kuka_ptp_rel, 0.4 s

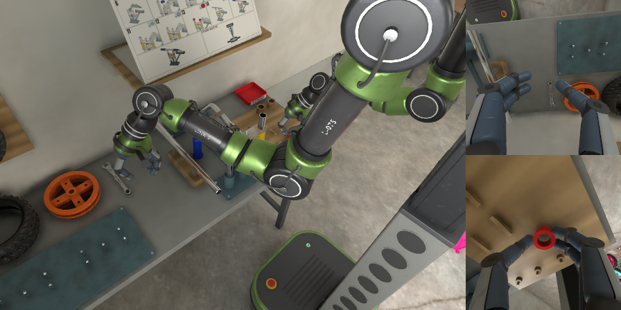R joints 0 -11 83 40 -53 107, 407 -162 25, 0 0 -100, -60 -80 0, 28, tips 0 -23 145, 12 22 147, -12 23 147. L joints 21 5 101 -32 -81 -128, 482 439 229, 0 0 -100, 26 97 0, 38, tips 0 28 145, 12 -27 147, -12 -27 147. Torso joints 830. Base. Camera -62 656 960, 44 -46 -77, -69 -72 4

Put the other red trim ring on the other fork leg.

R: PTP_REL {A1 -0.02, A2 -0.63, A3 2.53, A4 -0.86, A5 -1.47, A6 1.50}
R: GRIP(14.0)
L: GRIP(38.5)
